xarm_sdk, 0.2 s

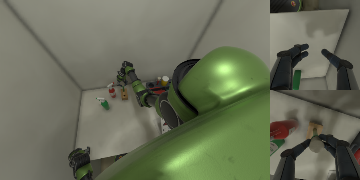R 622 -308 965, 0 0 -100, -13 -99 0, 19, tips 0 -17 145, 12 18 146, -12 19 147. L 348 253 892, 30 -11 -95, 58 81 10, 34, tips 0 26 146, 12 -25 146, -12 -25 147. Base. Head -38 57. Camera 88 -44 1781, 42 -33 -84, -62 -78 0
right.set_servo_cartesian([621.6, -307.7, 964.5, -180.0, 0.0, -7.5])
right.set_gripper_position(125)
right.move_thumb(0.0, -16.8, 144.5)
right.move_index(11.5, 18.4, 146.3)
right.move_middle(-11.5, 19.5, 146.6)
left.set_servo_cartesian([348.4, 253.2, 891.9, 174.2, 17.9, 142.4])
left.set_gripper_position(231)
left.move_thumb(0.0, 26.2, 145.5)
left.move_index(11.5, -25.1, 146.3)
left.move_middle(-11.5, -25.3, 146.5)
base.move(0.0, 0.0, 0.0)
head.move(-38.3, 57.3)

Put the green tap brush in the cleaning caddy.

right.set_servo_cartesian([621.3, -308.4, 1003.5, -179.9, 0.0, -7.5])
right.set_gripper_position(24)
right.move_thumb(0.0, 13.5, 127.5)
right.move_index(11.5, -7.5, 135.4)
right.move_middle(-11.5, -7.5, 134.7)
left.set_servo_cartesian([348.2, 253.3, 892.0, 174.1, 18.0, 142.4])
left.move_thumb(0.0, 26.7, 145.4)
left.move_index(11.5, -25.4, 146.7)
left.move_middle(-11.5, -25.2, 146.5)
base.move(0.1, 0.0, 0.0)
